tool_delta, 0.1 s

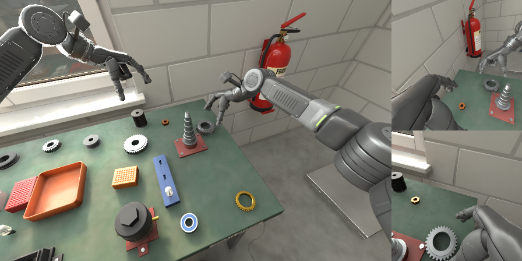R 53 406 491, -41 89 -19, -31 6 95, 96, tips 15 -9 124, 24 102 125, 6 103 126, -10 40 66, -22 39 60. L -198 246 442, 34 93 -17, -45 0 -89, 96, tips 15 9 124, 24 -103 125, 6 -102 126, -10 -41 66, -21 -39 60. Base. Head 10 32. Camera 479, -3 71 71, 100 4 0

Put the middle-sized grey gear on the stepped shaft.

R499501516499500500500t500501500i500500500m500500500r500500501l500500500 L500500499500500500500t500500500i500500500m500500500r500500500l500500500 B500500500
